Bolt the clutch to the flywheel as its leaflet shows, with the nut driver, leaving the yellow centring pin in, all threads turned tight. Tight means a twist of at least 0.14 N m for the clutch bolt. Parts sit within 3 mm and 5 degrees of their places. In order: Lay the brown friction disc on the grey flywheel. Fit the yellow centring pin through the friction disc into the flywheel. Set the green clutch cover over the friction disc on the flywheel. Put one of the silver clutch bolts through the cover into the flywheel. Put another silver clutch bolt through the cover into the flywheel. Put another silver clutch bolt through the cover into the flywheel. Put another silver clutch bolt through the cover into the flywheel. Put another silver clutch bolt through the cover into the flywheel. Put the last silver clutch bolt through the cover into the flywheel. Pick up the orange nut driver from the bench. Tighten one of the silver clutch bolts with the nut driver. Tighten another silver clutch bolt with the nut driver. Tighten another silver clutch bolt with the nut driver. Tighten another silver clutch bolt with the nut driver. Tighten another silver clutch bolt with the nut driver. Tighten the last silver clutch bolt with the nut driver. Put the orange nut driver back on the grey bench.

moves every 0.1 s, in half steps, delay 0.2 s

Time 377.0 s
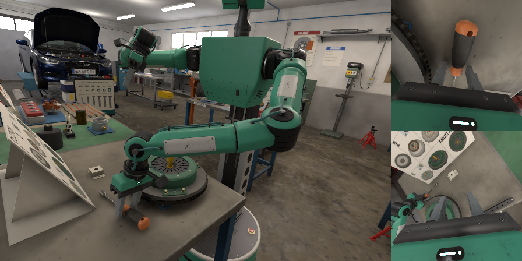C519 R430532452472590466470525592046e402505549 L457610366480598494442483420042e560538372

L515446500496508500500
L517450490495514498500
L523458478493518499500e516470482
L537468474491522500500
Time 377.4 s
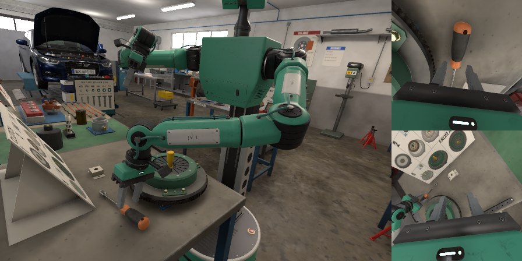C519 R430532452472590466470525592046e402505549 L460599366480598492437481424042e564533369

L555476481490524498500
L573478495490526498500
L585474507488530497500
L590474513487534495500
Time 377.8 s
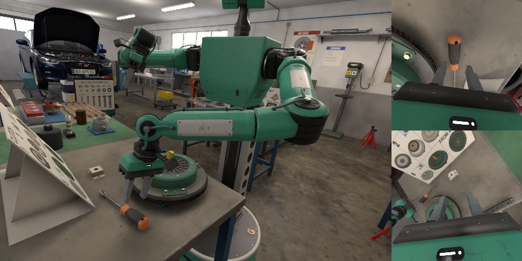C519 R430532452472590466470525592046e402505549 L468594362479597489427477436042e575528363

L586474519487534495500
L585472522487534495500
L586472524487534495500
L587472521486532493500e574470492
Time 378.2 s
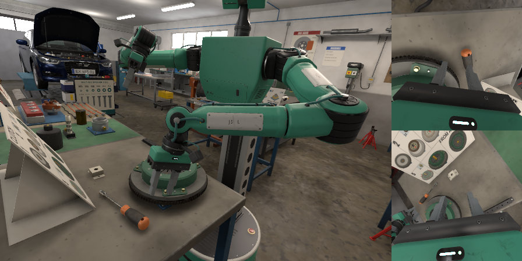C519 R430532452472590466470525592046e402505549 L489588365479596483411474462042e592523359

L587474521486532493500e571468496
L586474519486534493500e572468499
L588474519488532492500
L584476514488530492500
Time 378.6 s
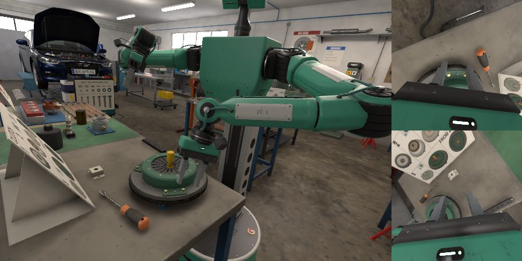C519 R430532452472590466470525592046e402505549 L505583369478595479405474485042e609516359

L578480510488528492500
L559486508490520493500
L537490505494514496500
L519494502
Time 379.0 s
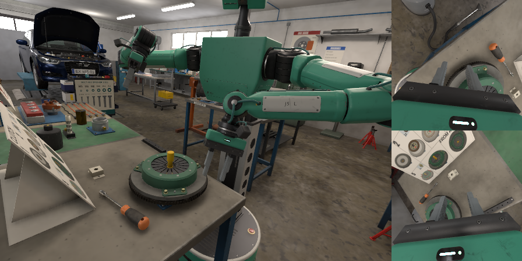C519 R430532452472590466469525592046e402505549 L523578372478594474403479508042e624511361

L507498501499502498500
hold
hold
hold
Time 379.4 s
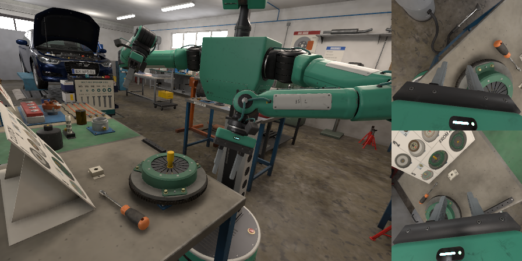C519 R430532452472590466470525592046e402505549 L526577372478594473403481513042e627511361

L501498502
R501498502
L499498503
hold
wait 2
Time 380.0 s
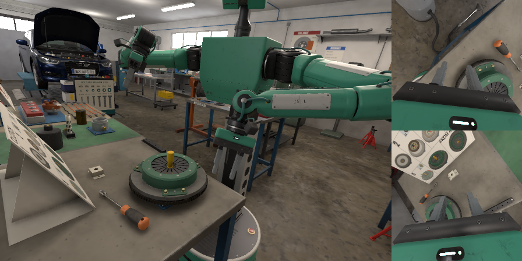C519 R430532452472590466469525592046e402505549 L526577372478594473403481513042e626511361

hold
hold
hold
hold
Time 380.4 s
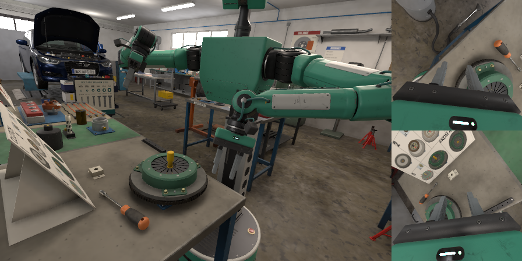C519 R430532452472590466470525592046e402505549 L526577372478594473403481513042e626511361

hold
hold
hold
